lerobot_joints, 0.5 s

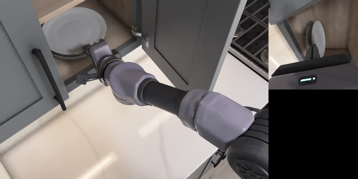R joints -7 13 105 -98 16 7, 666 17 642, 89 -12 -44, 43 -6 90, 3. Torso joints 456. Camera 141 265 1296, 43 -34 -84, -64 -76 -2
{"j1.pos": -7.0, "j2.pos": 12.5, "j3.pos": 105.3, "j4.pos": -98.1, "j5.pos": 15.5, "j6.pos": 6.9, "grip.pos": 3, "t1.pos": 456.4}

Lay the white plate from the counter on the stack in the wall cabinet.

{"j1.pos": -6.7, "j2.pos": 15.2, "j3.pos": 105.9, "j4.pos": -109.8, "j5.pos": 15.8, "j6.pos": 18.6, "grip.pos": 0, "t1.pos": 456.4}
